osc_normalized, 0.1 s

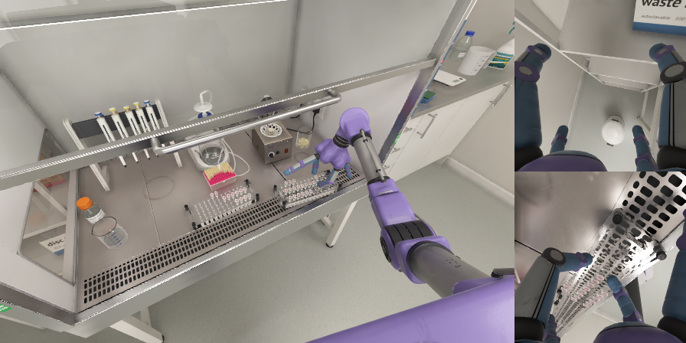R 646 -411 56, 5 25 -97, -100 6 -4, 42, tips 0 -31 179, 146 0 157, 0 31 179, -146 0 157. L 548 781 493, 42 43 -80, 87 -43 23, 195, tips 0 110 179, 110 0 179, 0 -110 179, -110 0 179. Camera 98 -19 731, 68 -17 -72, -24 -97 0

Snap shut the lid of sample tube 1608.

[-0.015, -0.001, -0.008, 0.000, 0.000, 0.000, 0.57, 0.000, 0.000, 0.000, 0.000, 0.000, 0.000, 0.000, 0.000, 0.000, 0.000, 0.000, 0.000, -0.001, 0.000, 0.000, 0.000, 0.000, 0.000, -1.00, 0.000, 0.000, 0.000, 0.000, 0.000, 0.000, 0.000, 0.000, 0.000, 0.000, 0.000, 0.000]
